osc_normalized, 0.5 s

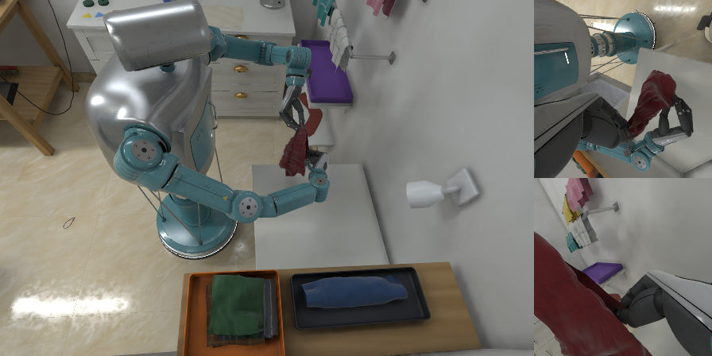R 514 104 191, -59 65 -47, 75 67 -2, 0, tips 14 41 125, 19 51 126, 5 48 125. L 461 91 350, 66 -58 -48, 73 34 60, 0, tips 15 -43 124, 20 -53 126, 5 -48 126. Base. Camera 401 -573 1079, -2 51 -86, 98 17 8

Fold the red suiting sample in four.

[0.089, -0.062, 0.017, -0.071, -0.044, -0.096, 1.00, 0.000, 0.000, 0.000, 0.000, 0.000, 0.000, 0.000, 0.000, 0.000, 0.093, -0.012, -0.060, 0.037, -0.475, 0.009, 1.00, 0.000, 0.000, 0.000, 0.000, 0.000, 0.000, 0.000, 0.000, 0.000, 0.000, 0.000, 0.000]
